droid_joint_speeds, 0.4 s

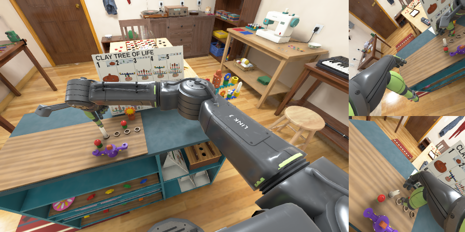R joints 88 -7 -88 68 53 -76 66, 550 153 120, 1 -2 -100, 98 21 0, 30, tips 15 24 124, 24 69 126, 7 69 126, -10 40 66, -21 39 59. L joints 115 93 -83 122 87 -85 30, 376 399 264, 1 0 -100, -100 0 -1, 96, tips 15 12 123, 21 -106 124, 4 -106 125, -13 -107 122, -28 -104 102. Torso joints 338. Base. Camera 99 -20 529, 67 -21 -71, -30 -95 0

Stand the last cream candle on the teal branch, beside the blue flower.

[-0.03, -0.07, 0.00, -0.09, -0.03, 0.03, 0.00, 0.69, 0.000, 0.000, 0.000, 0.000, 0.000, 0.000, 0.000, 0.000, 0.000, 0.000, 0.000, 0.000, 0.000, 0.000, 0.000, 0.00, 0.00, 0.00, 0.00, 0.00, 0.00, 0.00, 0.00, 0.000, 0.000, 0.000, 0.000, 0.000, 0.000, 0.000, 0.000, 0.000, 0.000, 0.000, 0.000, 0.000, 0.000, 0.000, -0.002, 0.000, 0.000, 0.000]
